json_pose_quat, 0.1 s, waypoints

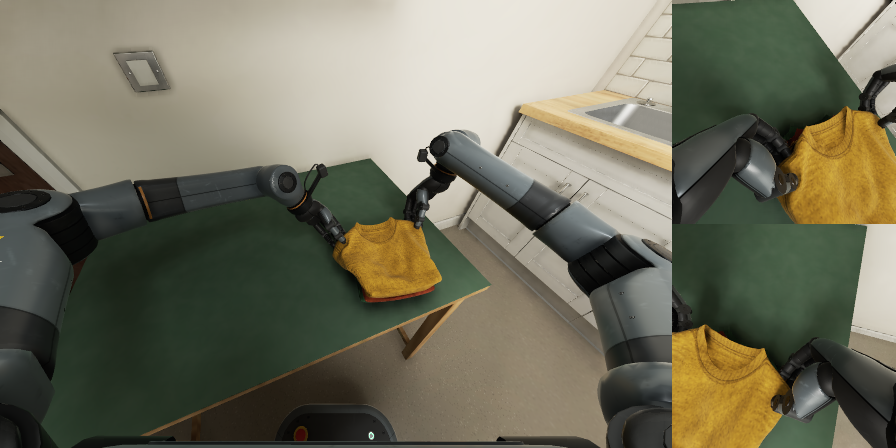R 575 -220 73, -69 19 -70, 72 19 -66, 14, tips 17 30 124, 25 62 125, 6 60 125, -14 62 121. L 524 -14 69, -50 -64 -58, -76 0 65, 20, tips 17 -27 123, 25 -65 124, 6 -62 125, -14 -60 121. Base. Head 0 46. Camera 131 0 525, 70 0 -72, 0 -100 0
{"right": {"position": [0.575, -0.220, 0.073], "rotation": [0.347, -0.613, -0.688, 0.173], "gripper": 0.014, "thumb": [0.017, 0.030, 0.124], "index": [0.025, 0.062, 0.125], "middle": [0.006, 0.060, 0.125], "ring": [-0.014, 0.062, 0.121]}, "left": {"position": [0.524, -0.014, 0.069], "rotation": [0.458, 0.707, -0.539, -0.003], "gripper": 0.020, "thumb": [0.017, -0.027, 0.123], "index": [0.025, -0.065, 0.124], "middle": [0.006, -0.062, 0.125], "ring": [-0.014, -0.060, 0.121]}, "base": [0.000, 0.000, 0.000], "head": [0.001, 0.800]}

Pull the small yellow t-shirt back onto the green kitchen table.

{"right": {"gripper": 0.005, "thumb": [0.017, 0.035, 0.124], "index": [0.024, 0.056, 0.125], "middle": [0.006, 0.054, 0.125], "ring": [-0.014, 0.057, 0.121]}, "left": {"position": [0.526, -0.014, 0.069], "rotation": [0.451, 0.711, -0.540, -0.005], "gripper": 0.013, "thumb": [0.017, -0.031, 0.123], "index": [0.025, -0.061, 0.124], "middle": [0.006, -0.057, 0.125], "ring": [-0.013, -0.054, 0.121]}, "head": [-0.001, 0.799]}
